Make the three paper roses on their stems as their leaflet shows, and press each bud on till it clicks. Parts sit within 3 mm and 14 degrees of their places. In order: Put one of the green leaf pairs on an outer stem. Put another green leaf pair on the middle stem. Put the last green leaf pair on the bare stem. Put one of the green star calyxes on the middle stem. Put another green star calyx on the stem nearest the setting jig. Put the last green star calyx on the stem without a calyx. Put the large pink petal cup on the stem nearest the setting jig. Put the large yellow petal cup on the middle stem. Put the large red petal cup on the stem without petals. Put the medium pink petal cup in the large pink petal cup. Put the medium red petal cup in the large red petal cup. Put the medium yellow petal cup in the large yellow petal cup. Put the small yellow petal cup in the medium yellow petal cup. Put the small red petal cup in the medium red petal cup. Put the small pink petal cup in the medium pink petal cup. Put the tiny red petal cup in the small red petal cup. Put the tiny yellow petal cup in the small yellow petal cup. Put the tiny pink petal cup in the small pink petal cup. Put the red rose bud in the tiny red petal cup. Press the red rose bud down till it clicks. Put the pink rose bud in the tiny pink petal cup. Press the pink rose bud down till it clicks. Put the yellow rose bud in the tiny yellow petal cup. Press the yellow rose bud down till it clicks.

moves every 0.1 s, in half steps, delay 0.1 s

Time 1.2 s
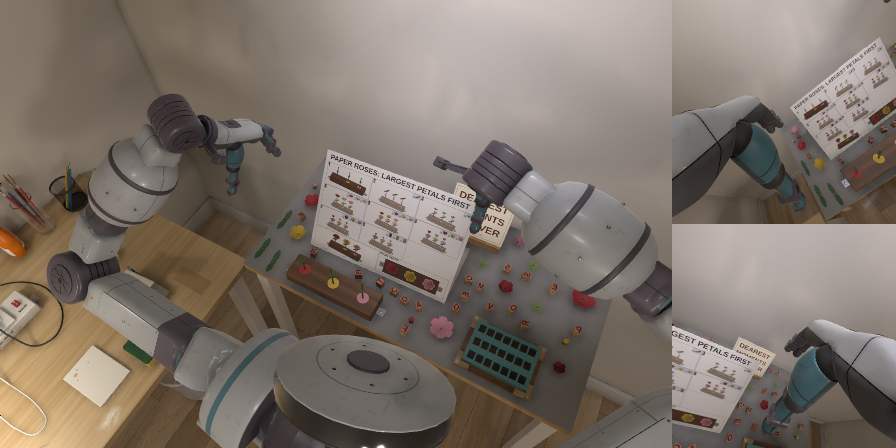C555 R568706402501600501560499580119t521486652i530630654m506630655e630680300 L439705433500600500440500420119t521514652i530370654m506370654e343725378

hold
R500496500 L500496500
R500488500e502514512 L499488498e504498507
R498476499e502518520 L499478498e505492511
R498468499e501512523 L500468500e508484512
R499458498e498498520 L500458500e509474514
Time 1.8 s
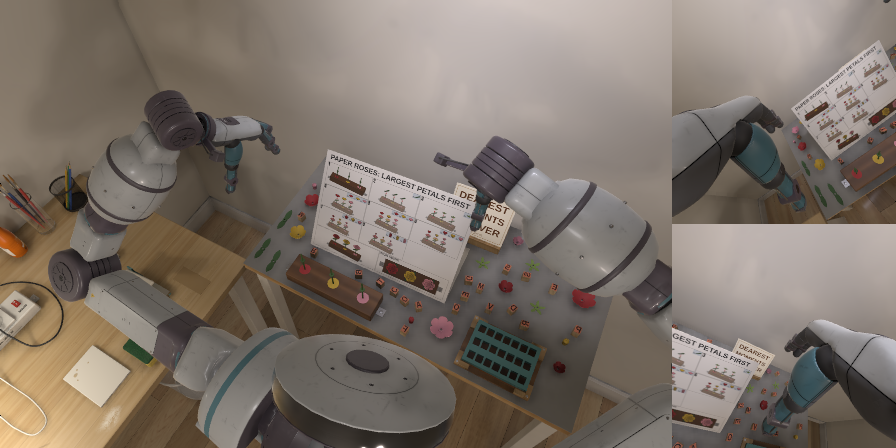C555 R568703402500600501560499580119t521486652i530630654m506630655e630682302 L439701432500600500440500420119t521514652i530370654m506370654e344725379

R500450500e496490516 L500450500500500500500e509464514
R500450500e494484514 L500450500e507462510
R500452500e493480512 L500454500e504462507
R498456501e494476508 L500456500e503462503
R498460501501500498500e495476506 L500460500e501464502
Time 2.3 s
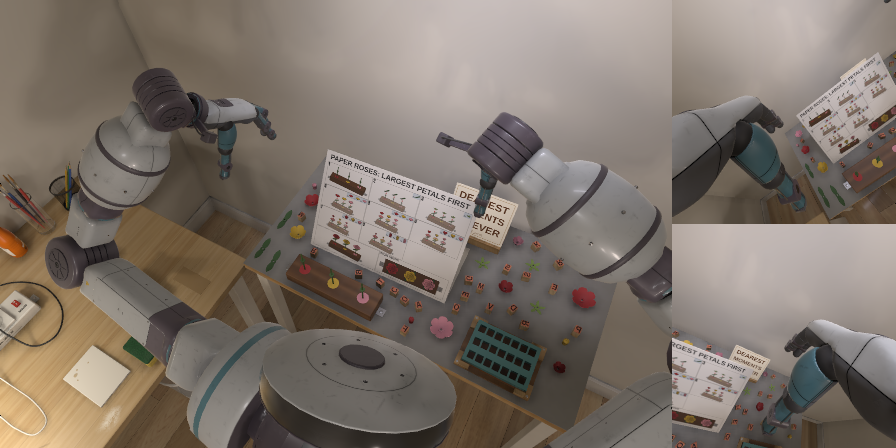C555 R568690402500600501560499580119t521486652i530630654m506630655e629680306 L438689432500600500440500420119t521514652i530370654m506370654e346716382

R500462500e495478506 L500462500e501466502
R500462500e495478506 L500460500502500499500e501466502
R500460500e497476503 L500462500e502464499
R500458500e495474504 L500458500e502460499
R500464500e497474503 L500464500e500466500
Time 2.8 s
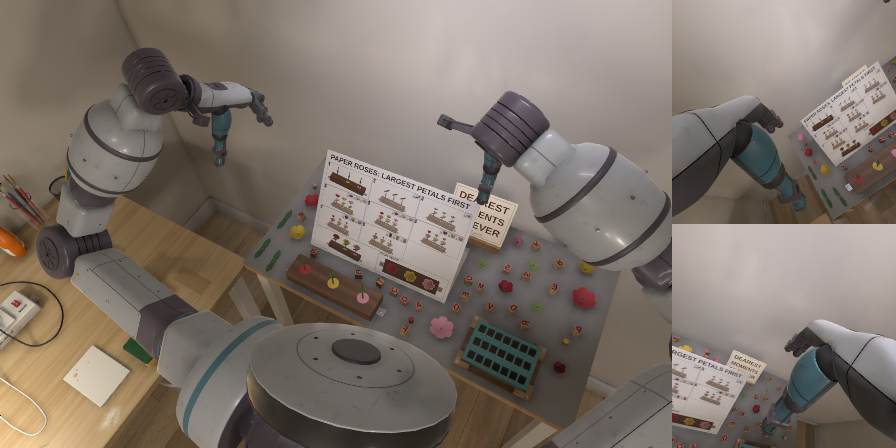C555 R568680402501600502560498580119t521486652i530630654m506630655e628673308 L438679432500600501440501420119t521514652i530370654m506370654e346706383

R499458498e495474504 L500458500e501462502
R498458501e496472501 L500460500e499460498
R498456499e495472504 L501458498e498458499
R500458500e494470502 L499456498e499458498
R500454500e492468500 L500452500e498454499
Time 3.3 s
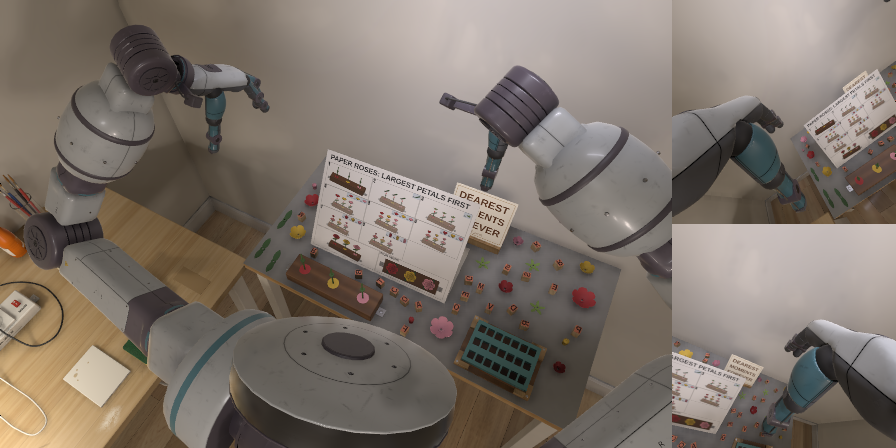C555 R567669402501600502560498580119t521486652i530630654m506630655e626666309 L438668432501600501440501420119t521514652i530370654m506370654e346696383

R500464500e496470499 L500464500e497462497
R500468500e496476499 L502468499e497466497
R500468500e493478498 L500468500e497468497
R500468500e491478499 L500468500e497468497
R500464500e492476500 L500464500e497464497
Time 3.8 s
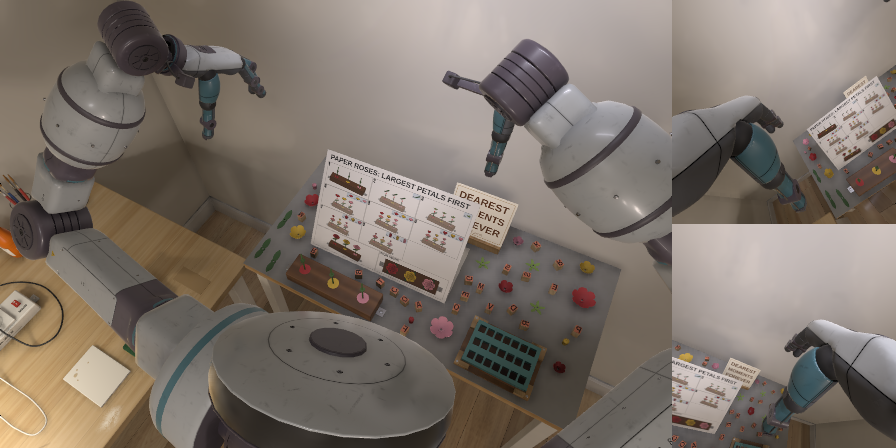C555 R567659402501600501560498580119t521486652i530630654m506630655e624659309 L438659432500600501440501420119t521514652i530370654m506370654e346686383

R500464500e491478499 L502464499e496462495
R500466500e489480499 L502466499e496460493
R501472502e488478495 L501468502e493458490
R501482502e489488497 L501478504e493464490
R503498503498500501500e491510505 L503494503498502501500
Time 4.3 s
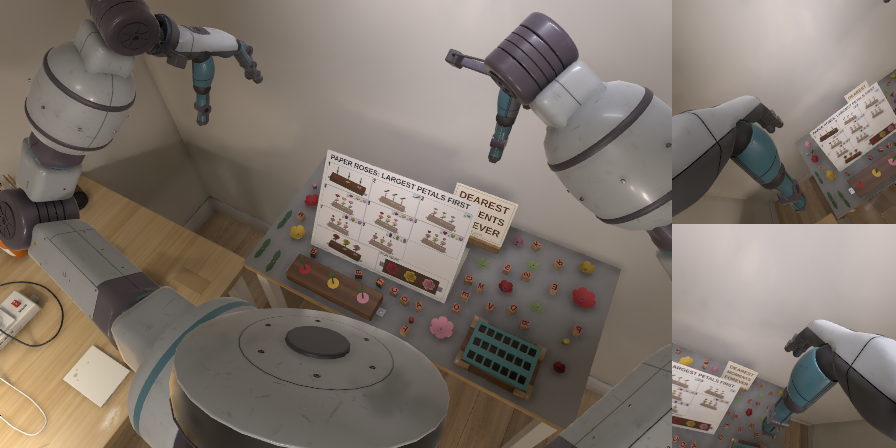C555 R567651402501600501560498580119t521486652i530630654m506630655e622653309 L438650432500600501440501420119t521514652i530370654m506370654e345675381

R503506503e495520510 L503502503
hold
R501498502500500500500 L501498502
hold
hold
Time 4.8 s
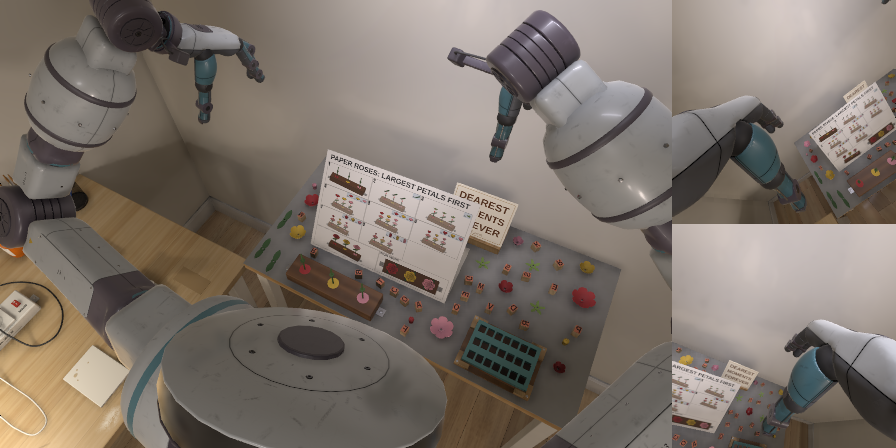C555 R568652403501600500560499580119t521486652i530630654m506630655e621655310 L439650433500600500440500420119t521514652i530370654m506370654e344673381

B500501500
B500504502
B500509504
R497498503 B500515506
B500521508
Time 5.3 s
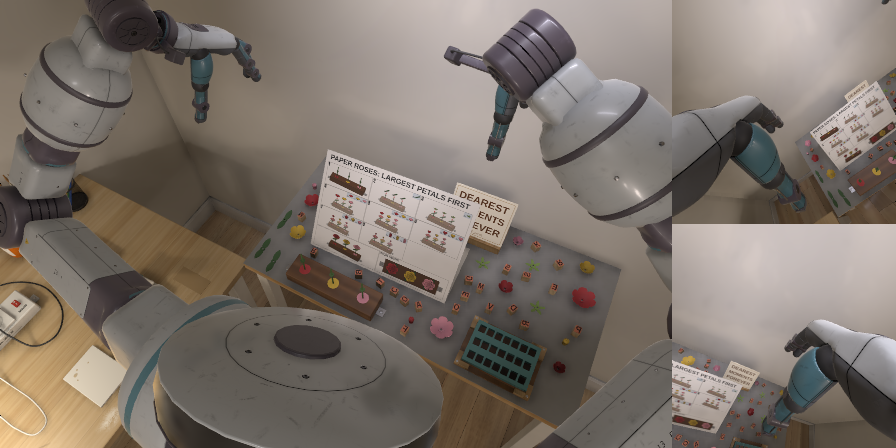C555 R566652404500600501560499580119t521486652i530630654m506630655e619655311 L437649433500600500440500420119t521514652i530370654m506370654e343673381

B499526510
B499530512
B499534513
B500536514
B500537514
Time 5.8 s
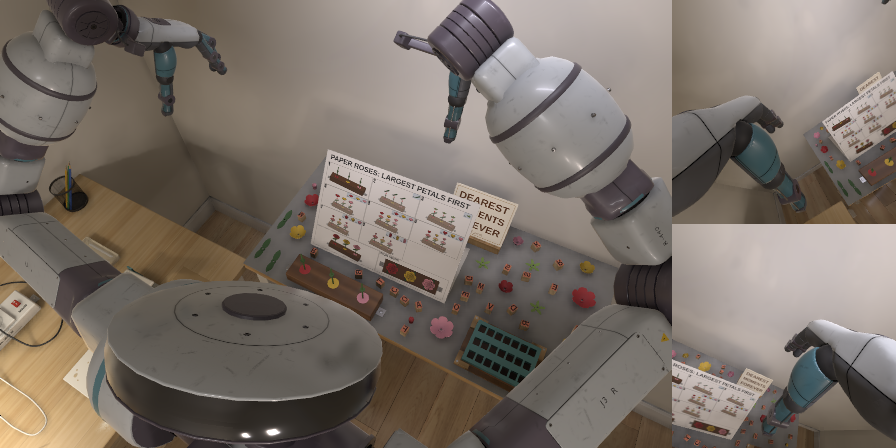C555 R547651416500600501557499582119t521486652i530630654m506630655e606655324 L417650440500600500443500418119t521514652i530370654m506370654e327673384

B500538515
B499538515
B499537515
B499535514
B499532513
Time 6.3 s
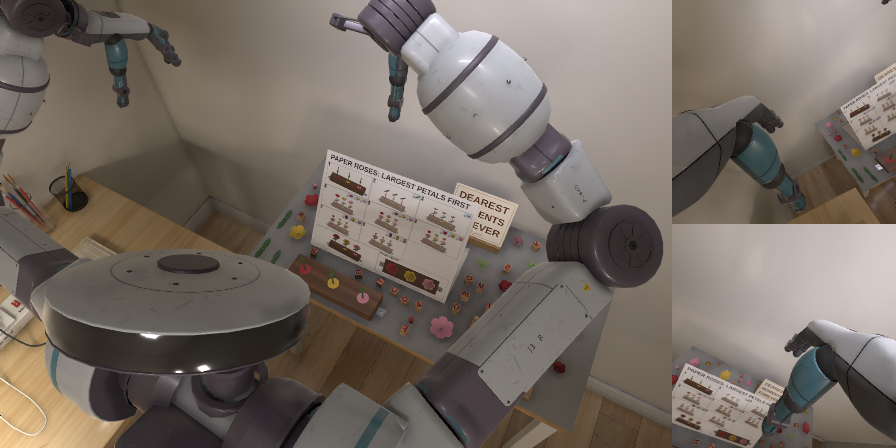C555 R523651432501600500552499585119t521486652i530630654m506630655e587655343 L392650449500600500448500415119t521514652i530370654m506370654e305673387

B500529511
B500524509
B500519507
B500514506
B500508504
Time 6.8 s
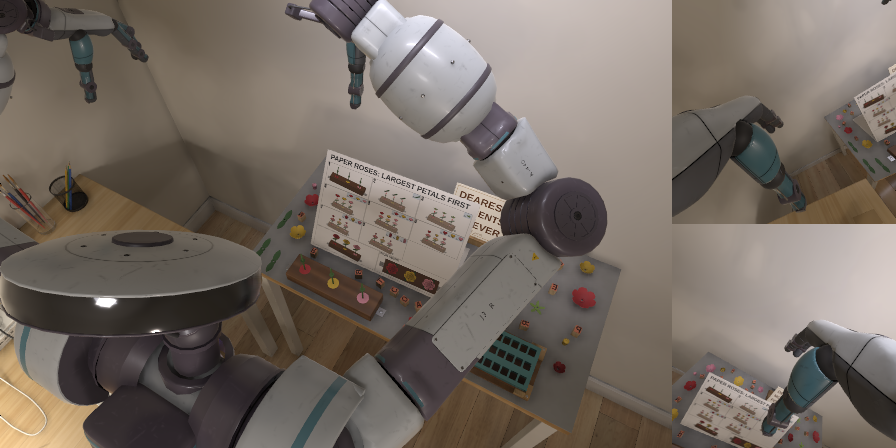C555 R507651441501600500549499587119t521486652i530630654m506630655e572655355 L375650454500600500451500413119t521514652i530370654m506370654e289673389

hold
hold
hold
hold
hold
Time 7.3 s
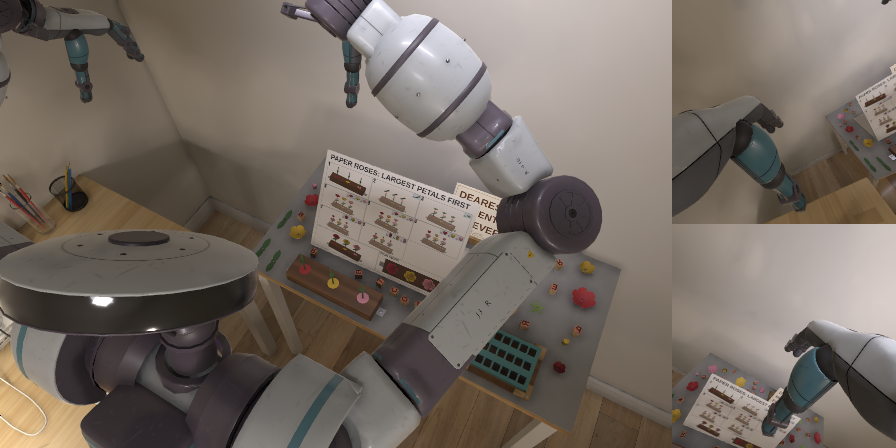C555 R506651441501600501549499587119t521486652i530630654m506630655e570655357 L374649453500600500451500413119t521514652i530370654m506370654e287673389

hold
hold
hold
hold
hold
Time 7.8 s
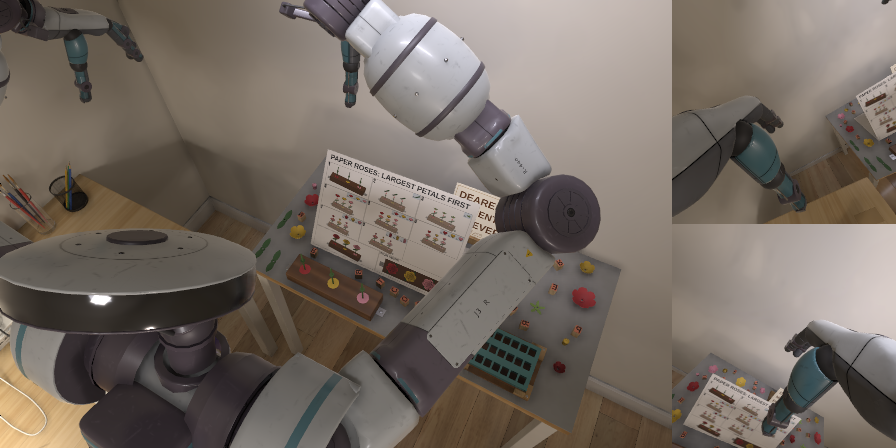C555 R505651442501600501549499587119t521486652i530630654m506630655e570655357 L373650454500600500451500413119t521514652i530370654m506370654e287673389

hold
E486504
E459511
E424520
E393528
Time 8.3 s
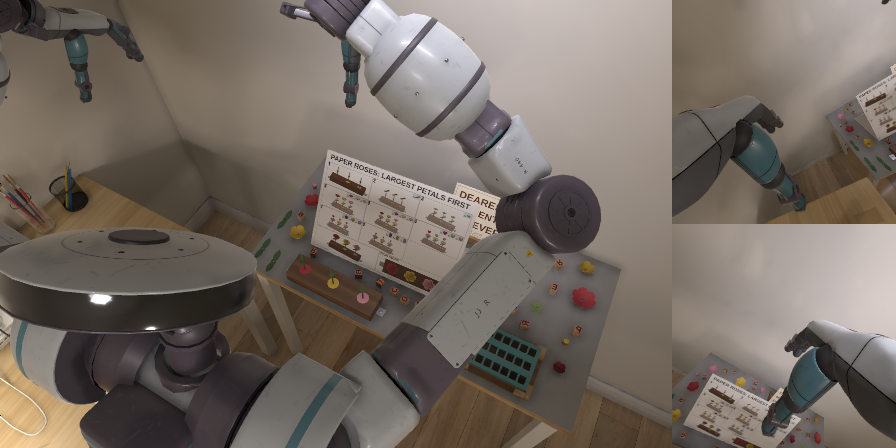C555 R505651442501600501549499587119t521486652i530630654m506630655e570655357 L373650454500600500451500413119t521514652i530370654m506370654e287673389

E377533
E379533
E400527
E434518
hold
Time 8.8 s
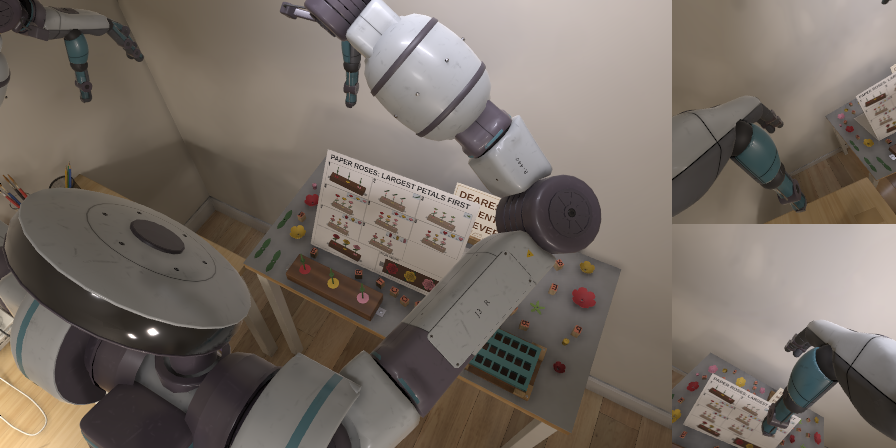C555 R505651442501600501549499587119t521486652i530630654m506630655e570655357 L373650454500600500451500413119t521514652i530370654m506370654e287673389

hold
hold
hold
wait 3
L500502500
L500506503
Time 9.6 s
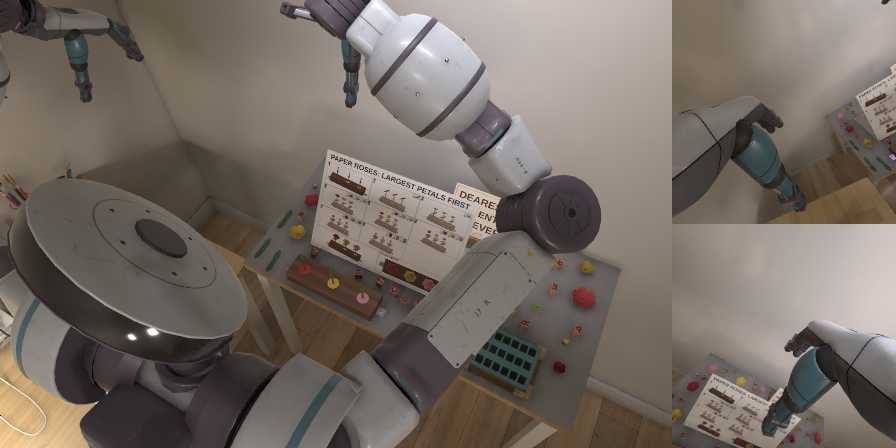C555 R505651442501600501549499587119t521486652i530630654m506630655e570655357 L373650454500600500451500413119t521514652i530370654m506370654e287673389

L499514507498498499500
L500522510498496499500
L500532513498496499500
L499538514500496497500
L496546517500494497500e491522483
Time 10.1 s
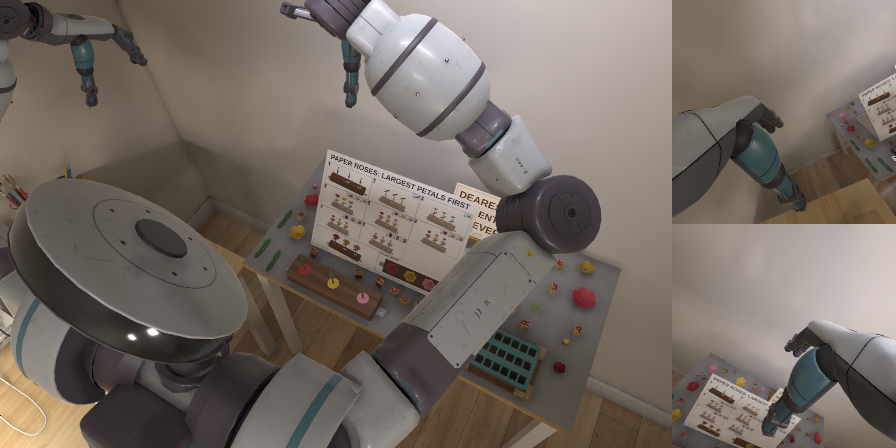C555 R505651442501600501549499587119t521486652i530630654m506630655e570655357 L373655456501600499453500412119t521514652i530370654m506370654e287675388

L495552519500492497500
L495560519498492499500
L491564518500490497500e493534479
L489564517500490497500e490534474
L486570514498490499500e486528466
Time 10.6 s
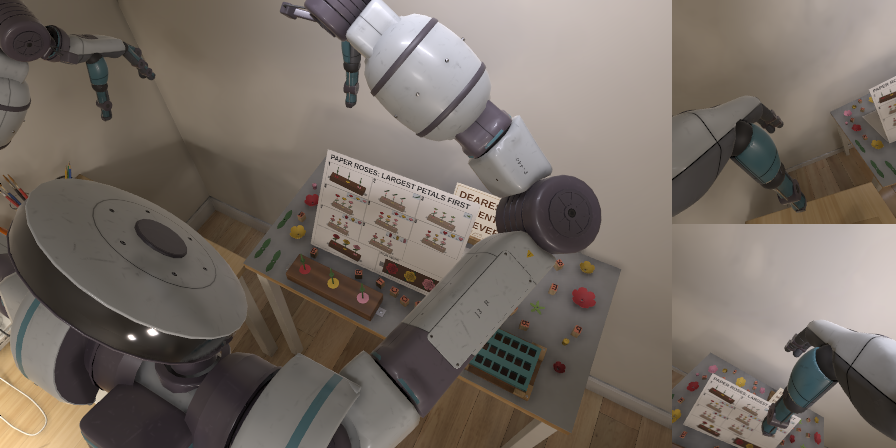C555 R505651442501600501549499587119t521486652i530630654m506630655e570655357 L372669461503600498460500408119t521514652i530370654m506370654e285682384

L484568513500490500500e488528467
L480568509500488500500e484526459
L478572505500488500500e484528456
L475566506501488498500e485522455
L473566502502490501500e487520456
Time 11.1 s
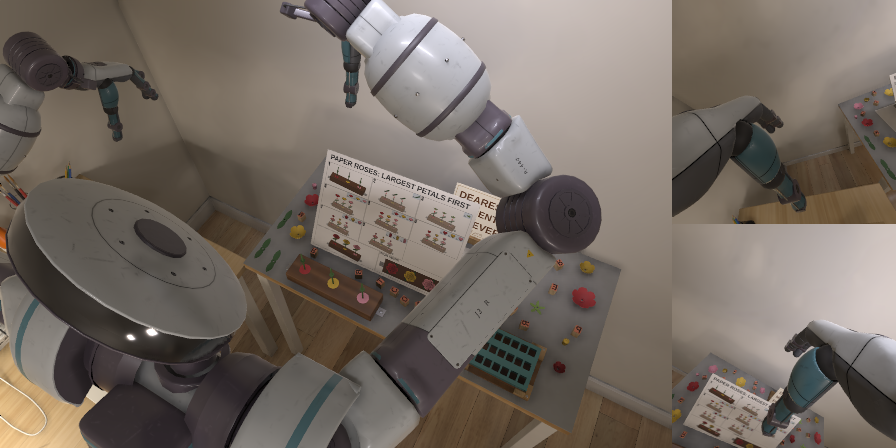C555 R505651442501600501549499587119t521486652i530630654m506630655e570655357 L367687463504600498469499405119t521514652i530370654m506370654e281689375

L473562499502490501500e487514456
L473556496500490503500e485512455
L473550496500490503500e487506459
L474542494503492502500e490500461
L475542493502492504500e489500463
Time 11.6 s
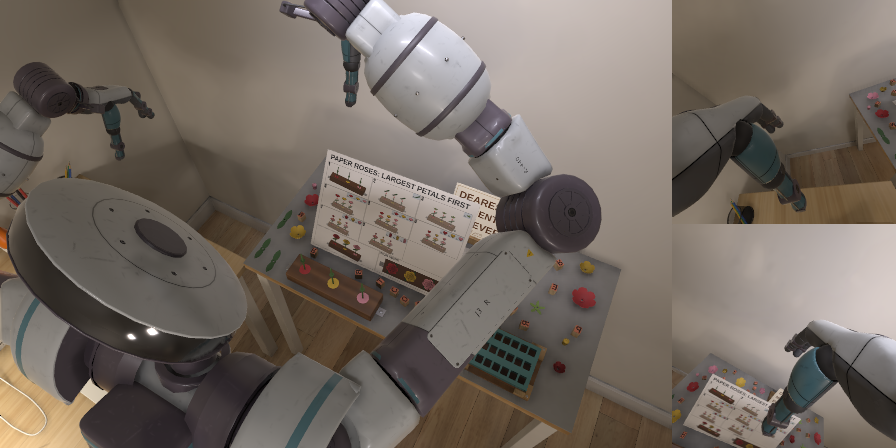C555 R505651442501600501549499587119t521486652i530630654m506630655e570655357 L360702463503600499478499403119t521514652i530370654m506370654e278693363

L478534493502494504500e491500467
L482526493500496503500e493500474
L484520495502496501500e493498474
L488516496
L493510497502498501500
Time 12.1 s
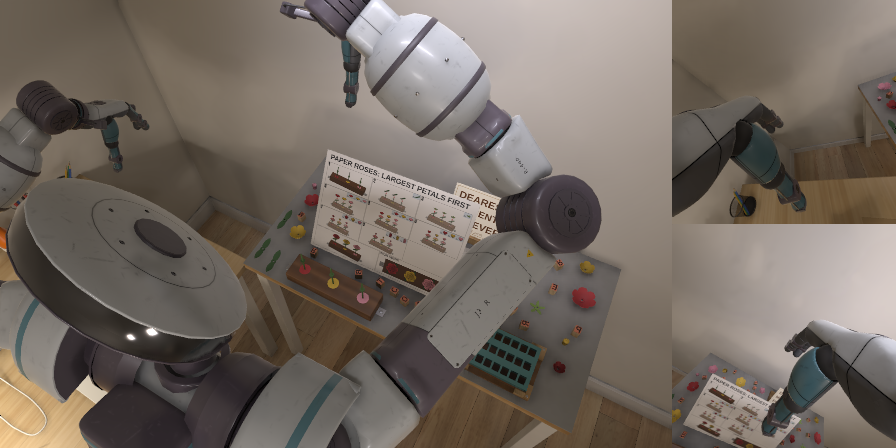C555 R505651442501600501549499587119t521486652i530630654m506630655e570655357 L355710461501600500482500402119t521514652i530370654m506370654e276692355

hold
hold
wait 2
Li498500500m500510500
Li496500500m500537493
Li493500499m501564468
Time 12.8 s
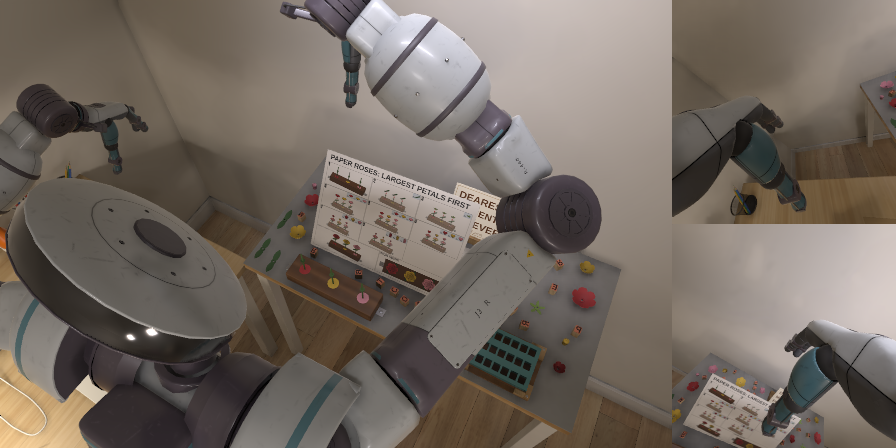C555 R505651442501600501549499587119t521486652i530630654m506630655e570655357 L354710461500600501483501402119t521514652i530370654m506372655e275693354

Li494500499m502561450
Lm503536449
hold
Lm501502488
Lm500500496
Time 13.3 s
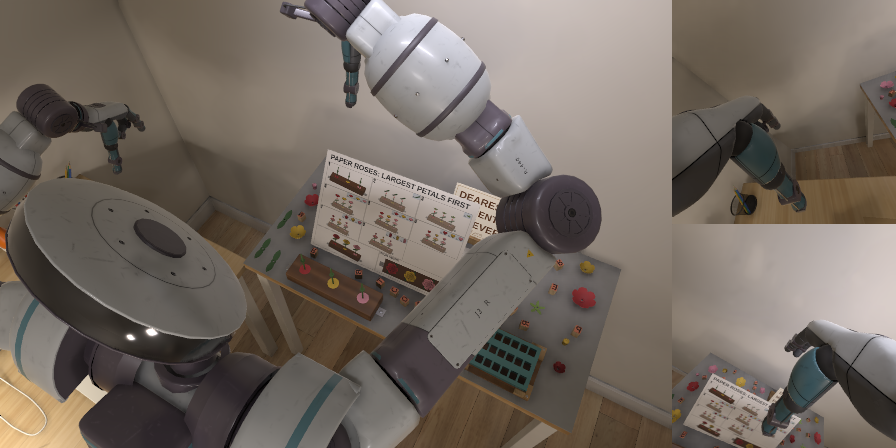C555 R505651442501600501549499587119t521486652i530630654m506630655e570655357 L354710461500600501483501402086t521514652i522371653m508445597e275693354

hold
Lt500497501i499505502
Lt500495501
Lt500496501
Lt500497501
hold
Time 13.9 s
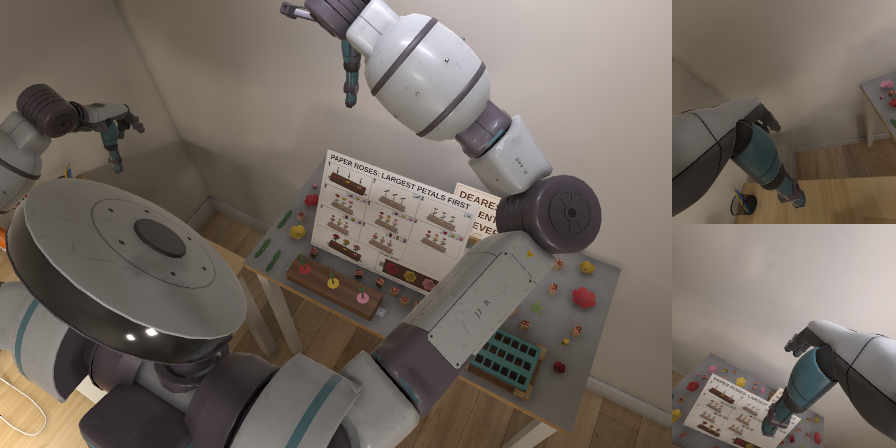C555 R505651442501600501549499587119t521486652i530630654m506630655e570655357 L354710461500600501483501402079t522509653i521375654m508445593e275693354

hold
hold
L517502501t500499500i500503500
L538508500500498500500t500495500i500506500
L566534501499496502500t500492500i500509500
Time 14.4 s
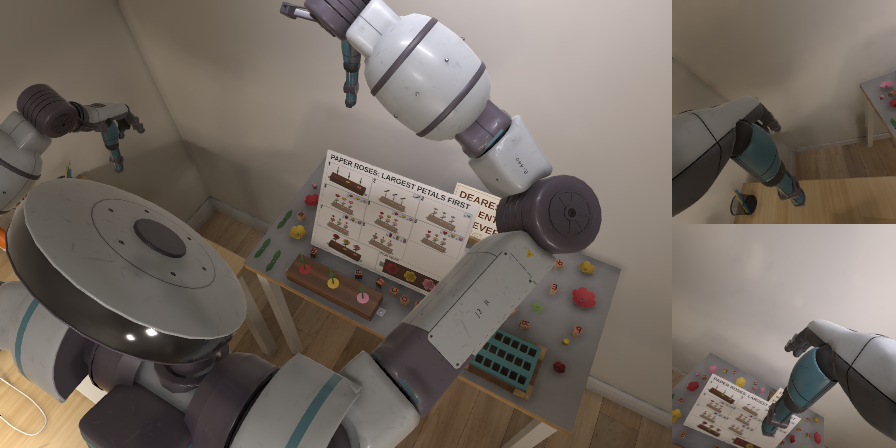C555 R505651442501600501549499587119t521486652i530630654m506630655e570655357 L355711461500600501483501401077t522508654i521377655m508445593e275692354

L587564500499494502500t500490500i500509500
L598584502500492500500t500490499i500510500e512458561
L600590500500490500500t500491500i500510500
L598594499500490500500t499491499i500511494
L597590501501490498500t500491495i501511488
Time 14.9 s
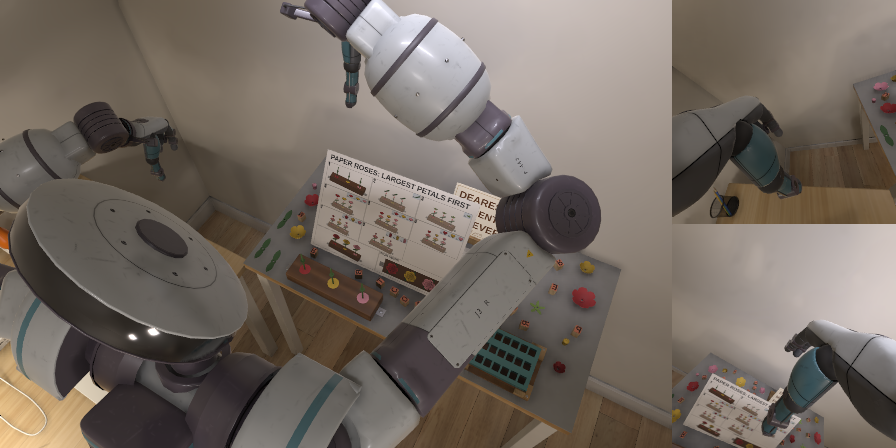C555 R505652442501600500549499587119t521486652i530630654m506630655e570655357 L376727461499600499489499401055t522494653i521392655m508445593e278684369

L598594499501490498500t501490488i502510484
L597596501501490498500t502490483i501503492
L597596501500488500500t502494488i502503492
L596594502500488500500t501495491i500501497
L597594501500490500500t501493495i500504501m500500499
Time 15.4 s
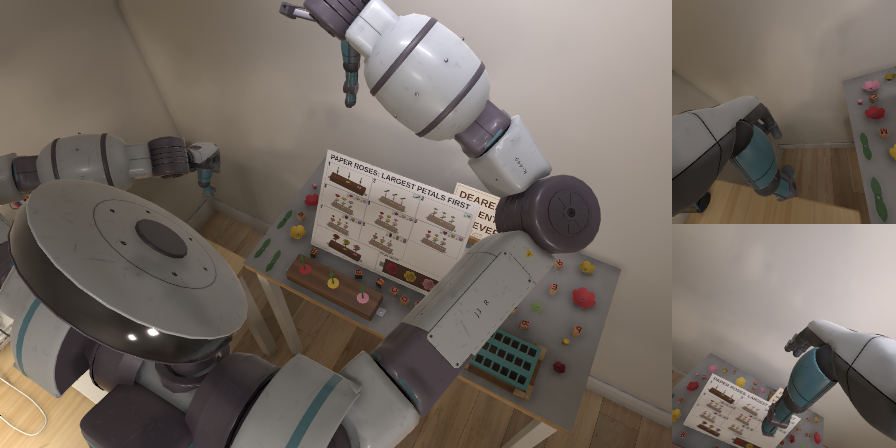C555 R505651442501600501549499587119t521486652i530630654m506630655e570655357 L401751461499600500499500400033t524478638i524406639m508445593e293671398

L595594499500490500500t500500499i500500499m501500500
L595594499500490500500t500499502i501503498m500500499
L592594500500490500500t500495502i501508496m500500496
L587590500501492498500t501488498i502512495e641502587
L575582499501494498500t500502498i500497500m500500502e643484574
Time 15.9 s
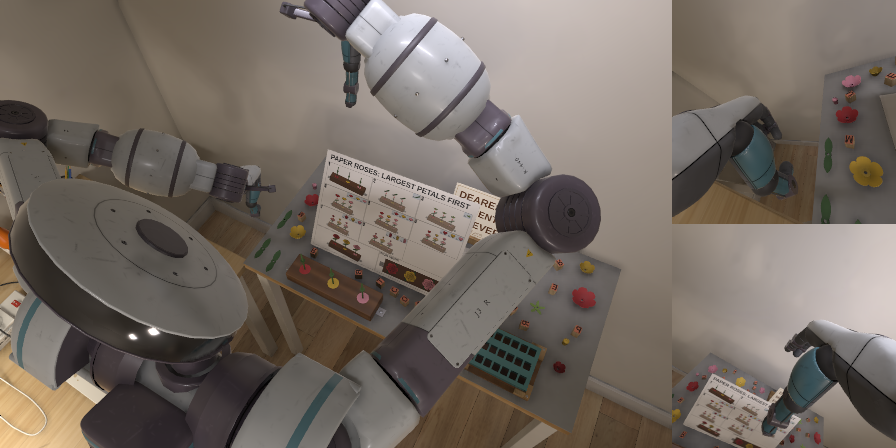C555 R505651442501600500549499587119t521486652i530630654m506630655e570655357 L426775461499600499508499400026t524474636i525411635m508445591e326666429

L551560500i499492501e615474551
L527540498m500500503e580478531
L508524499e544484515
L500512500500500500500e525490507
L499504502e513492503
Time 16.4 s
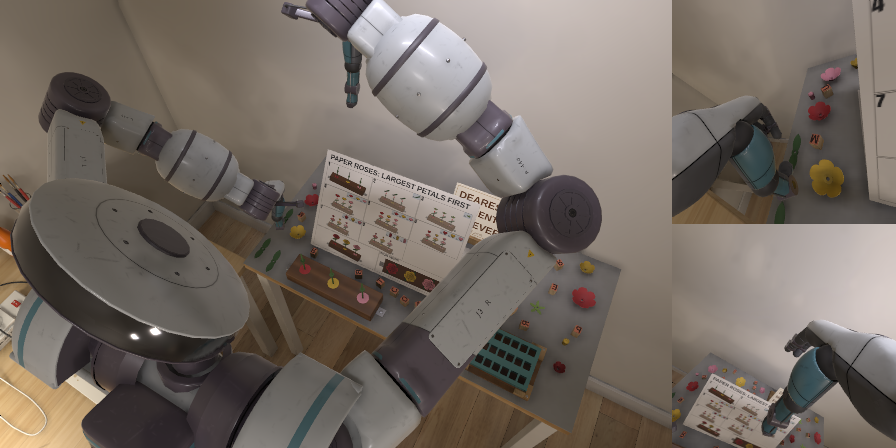C555 R506651442500600500549499587119t521486652i530630654m506630655e570655357 L438790461500600499510500401029t524476634i525408635m508445593e352662441

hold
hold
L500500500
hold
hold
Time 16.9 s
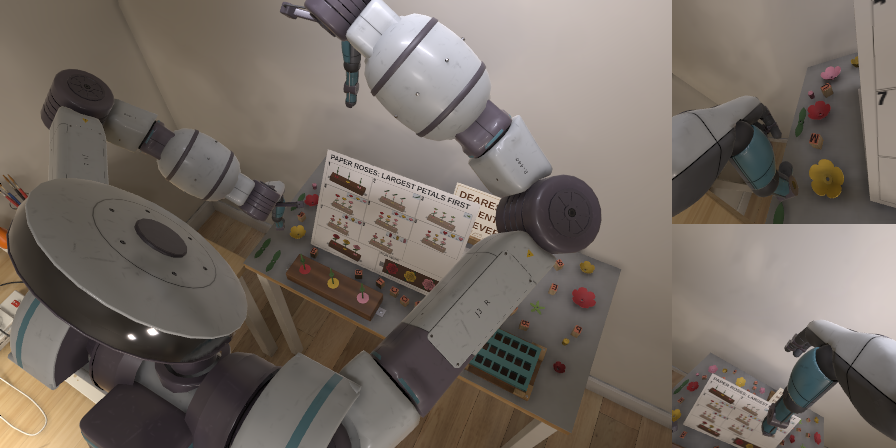C555 R505651442501600501549499587119t521486652i530630654m506630655e570655357 L437791461500600499511499401029t524476634i525408635m508445593e353661441

L500482503500508500500t500499500i500502500
L505468509500520500500t500496499i500505500
L516466525500538500500t500492499i501508500
L524480537500554500500t500490500i501510500
L527496547501564498500t500490500i501511500
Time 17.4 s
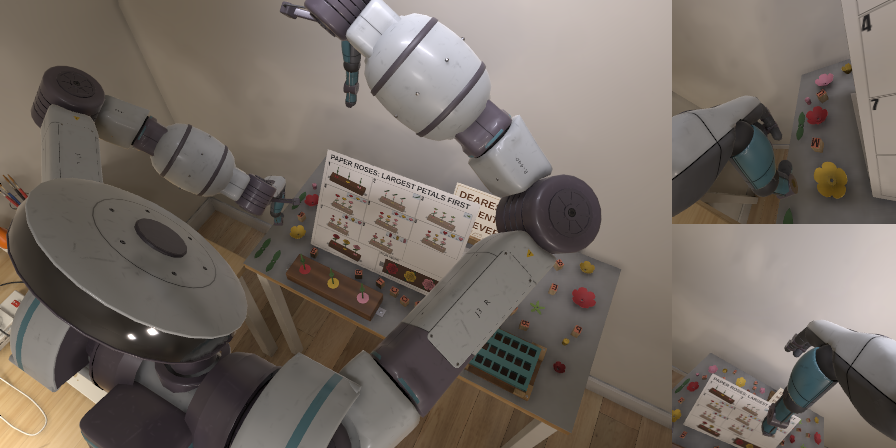C555 R505651442501600501549499587119t521486652i530630654m506630655e570655357 L439786463499600500497499400023t524472633i525412635m508445593e350657440

L528508548501566498500t500493500i500505500
L525516546500560497500t500495500i500504500
L523518542500550497500t500505499i500502499
L515520530500534497500t501498497i502510496m500500497
L509520515500520497500t500502500i500501500m500500501
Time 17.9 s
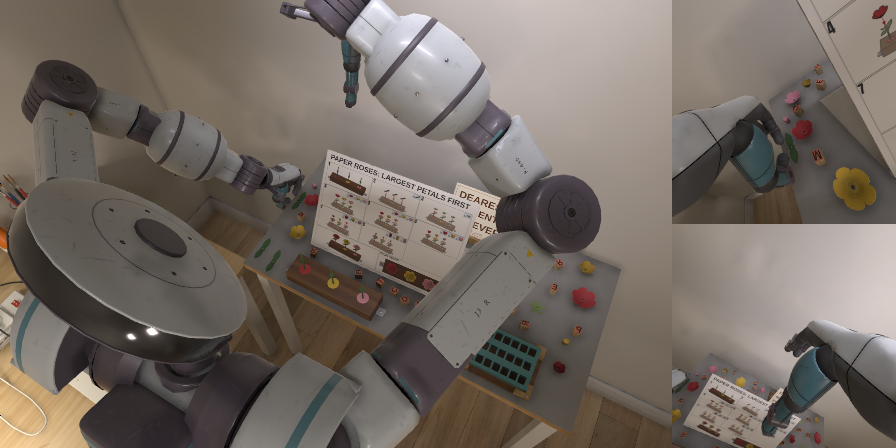C555 R505651442501600501549499587119t521486652i530630654m506630655e570655357 L445788475499600500447500415008t524462633i526422635m508445593e350653439

L503518505t500498501m500500501
L500514503t499498502
Lt501495498i501504498m500500498
Lt500499500i500499500m500501500
Lt500499500m500500501
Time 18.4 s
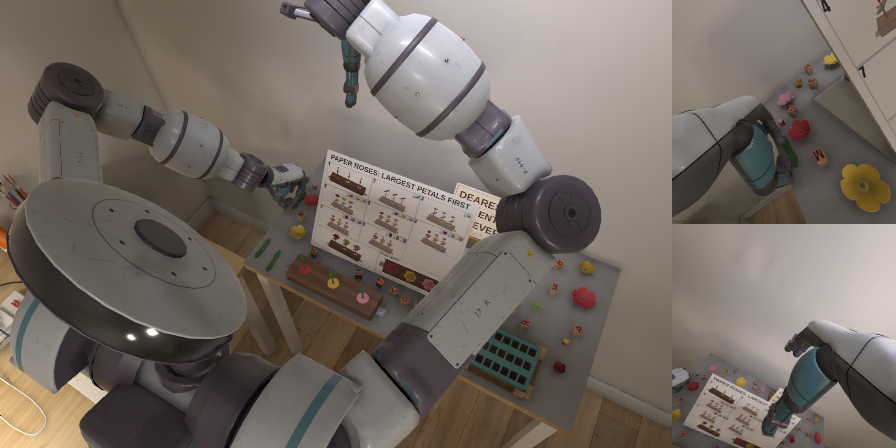C555 R505651442501600501549499587119t521486652i530630654m506630655e570655357 L446792477500600500440500420006t524461633i527425634m508445593e351655440

Li499497502m500500501
Lt500500501
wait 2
L504504508
L510510516502498501500
L511518519502496501500
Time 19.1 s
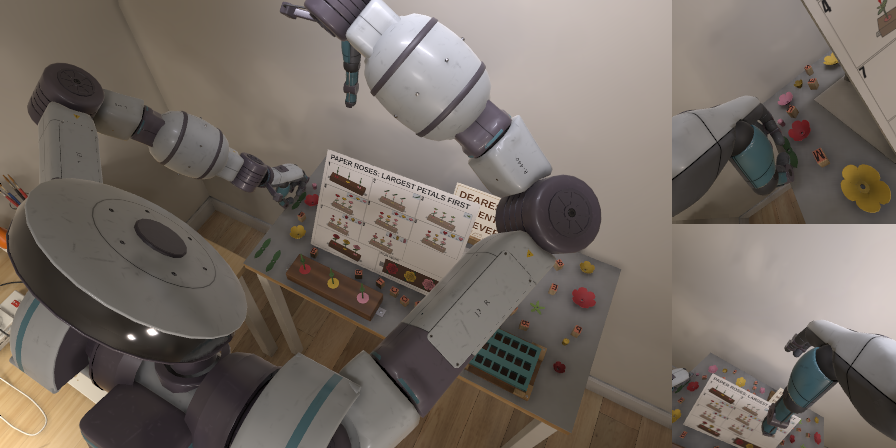C555 R505651442501600501549499587119t521486652i530630654m506630655e570655357 L447792477500600500440500420006t524460634i526423636m509446593e351656440

L509524515
L504528508
L500526503
L498522499
L500514500
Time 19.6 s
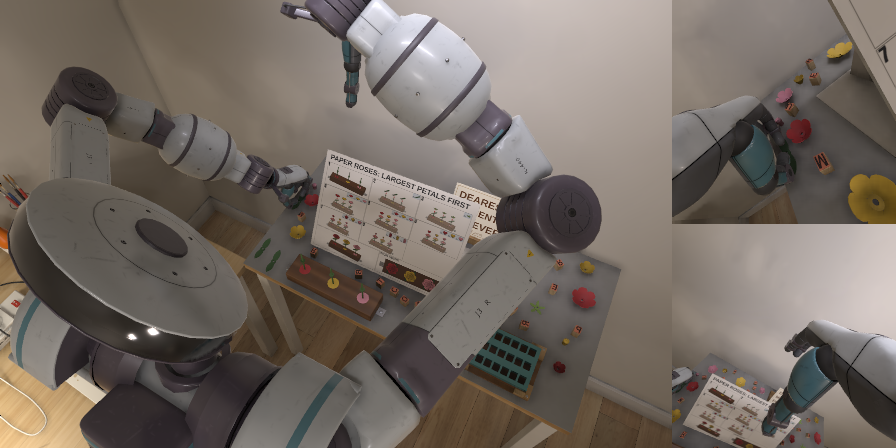C555 R505651442501600501549499587119t521486652i530630654m506630655e570655357 L449798480499600501441500419006t524460634i526423636m509446593e355660442

hold
hold
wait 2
Lt500498500i500501500
Lt500495500i501505500
hold
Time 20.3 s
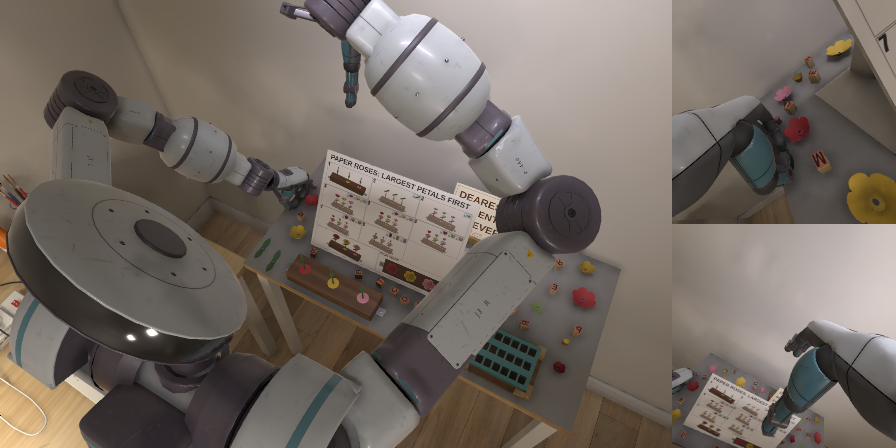C555 R505651442501600501549499587119t521486652i530630654m506630655e570655357 L449799480500600501441501419005t524460633i526424635m509446593e355662442

Lt500496500i501504500
L497500500t500502500i500504501
Li500504501
L499502502i500505501
L500504500t500498500i500501500
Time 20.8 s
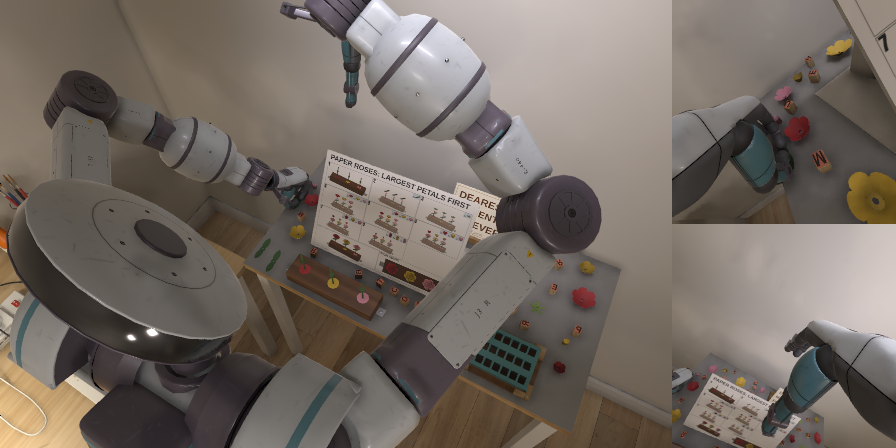C555 R505651442501600501549499587119t521486652i530630654m506630655e570655357 L448799480500600501441500419000t524458633i527431636m509446593e355662442

Lt500495499i500502499m500500498
L498502499t500494498i500502498m500501496
hold
Lt500497499i500502499m500500496
Lm500500496
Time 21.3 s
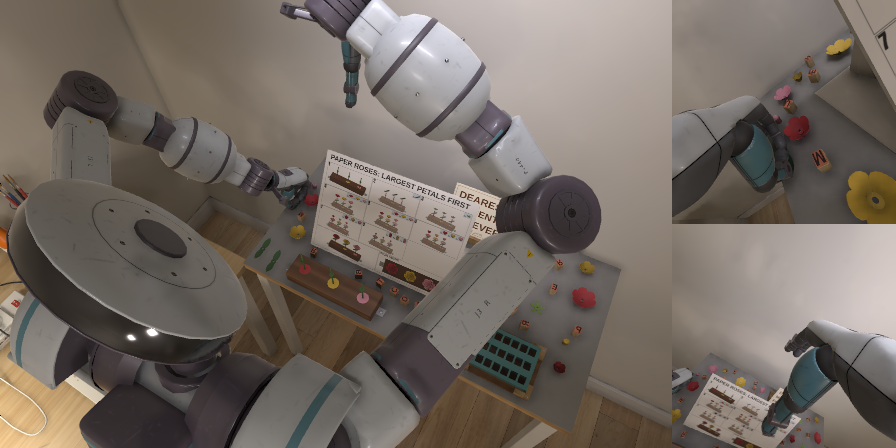C555 R505651442501600501549499587119t521486652i530630654m506630655e570655357 L448800480500600501441500419000t524453632i528434634m509446590e355662442

Li500501500m500500496
Li500501500m500500496
Lt500498500m500500496
Li500502500
Lm500499498
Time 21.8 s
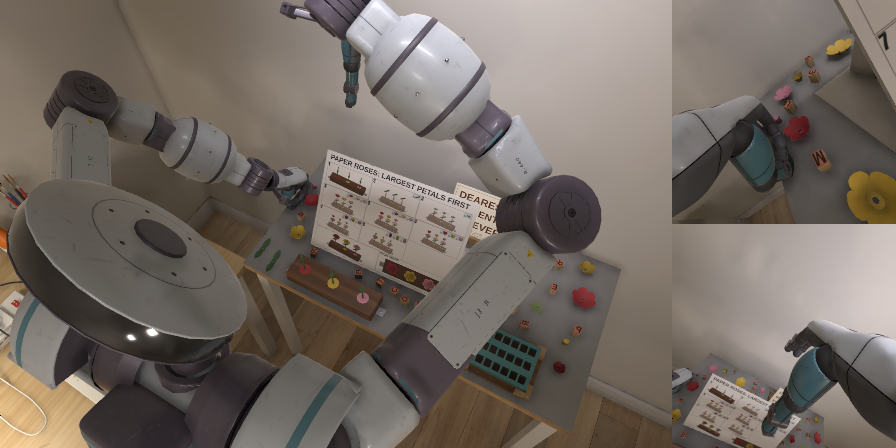C555 R505651442501600501549499587119t521486652i530630654m506630655e570655357 L448800480500600501441500419000t524453632i528435634m509446583e355662442

Lm500498498
Lm500499499
Lt501501500i500497500m500500503
Lt500505500i499491500m500501508
Lt500508501i498488501m500501506
Lm500500508
